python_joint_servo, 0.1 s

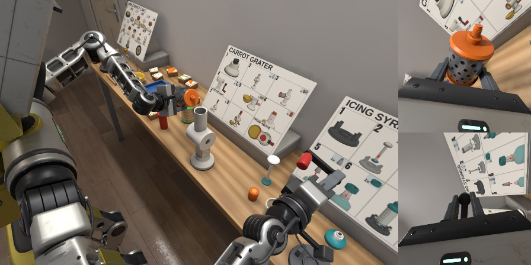R joints -19 79 27 104 27 -16 -30, 542 -508 1155, 100 -7 0, 1 13 -99, 26. L joints 109 16 -114 110 38 -93 -133, 544 78 1060, 88 26 -39, -25 -44 -86, 67. Torso joints 411. Base. Camera 132 -565 1558, 45 59 -67, 79 -61 0
right.servo_j([-0.335, 1.371, 0.467, 1.811, 0.478, -0.274, -0.523])
right.gripper.move(0.026)
left.servo_j([1.903, 0.284, -1.996, 1.916, 0.670, -1.617, -2.320])
left.gripper.move(0.067)
torso.move(0.411)
base.move(0.000, 0.000, 0.000)

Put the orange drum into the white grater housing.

right.servo_j([-0.057, 1.392, 0.142, 1.766, 0.373, -0.158, -0.250])
right.gripper.move(0.000)
left.servo_j([1.892, 0.211, -2.075, 1.942, 0.674, -1.691, -2.382])
left.gripper.move(0.057)
